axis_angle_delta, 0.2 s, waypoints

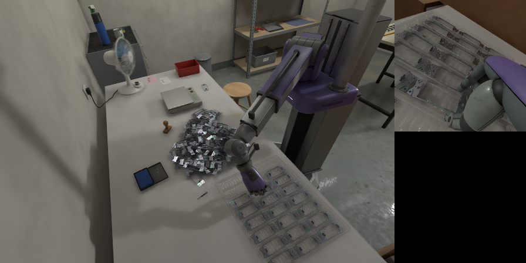R 447 427 33, -22 -4 -97, -19 98 0, 17, tips 15 19 122, 15 68 123, 7 33 77, -8 30 70, -17 30 62. Base. Camera 753 825 819, -12 -73 -68, -97 24 -9

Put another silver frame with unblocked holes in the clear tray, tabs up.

position: 0.1 0.0 -0.2; rotation: 0.02 -1.00 0.01 0.1; gripper: 0.2; thumb: 0.0 0.6 0.0; index: 0.0 -0.5 0.0; middle: 0.0 0.0 -0.1; ring: 0.0 0.0 -0.1; little: 0.1 0.0 0.1
